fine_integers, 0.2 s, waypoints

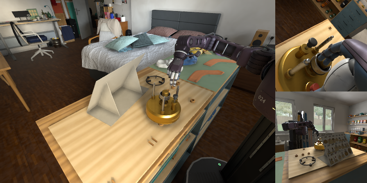R 418 -225 209, 0 0 -100, 55 83 0, 59, tips 13 3 104, 20 75 105, 5 75 105, -8 34 55, -18 33 49. Base. Camera 627 379 573, -1 -82 -58, -100 2 -1
41752,-22530,20872,-9056,-30045,-4,5934,1272,307,10410,1986,7503,10498,532,7500,10481,-818,3366,5547,-1816,3321,4948,0,0,0

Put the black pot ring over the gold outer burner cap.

43797,-28529,20931,-11128,-29334,281,5937,1278,313,10412,1947,7582,10533,533,7474,10480,-821,3339,5555,-1816,3344,4887,5,6,5
